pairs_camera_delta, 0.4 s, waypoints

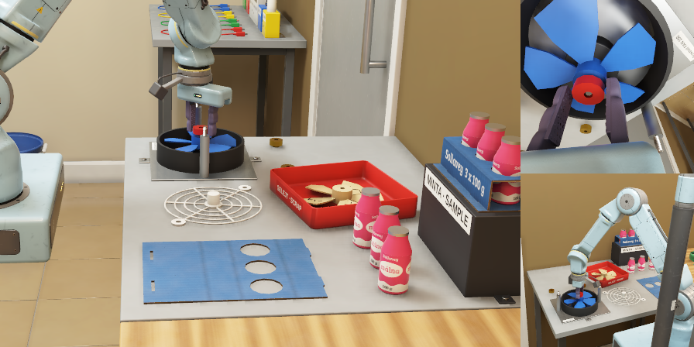R -133 -96 1722, -4 94 34, -85 -21 48, 39. Base. Camera 572, 4 -94 -34

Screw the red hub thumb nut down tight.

position x=-2 y=+6 z=-17 rotation rx=+2.2 ry=-49.0 rz=-17.7 | base forward=+0 left=+0 turn_left=+0.0
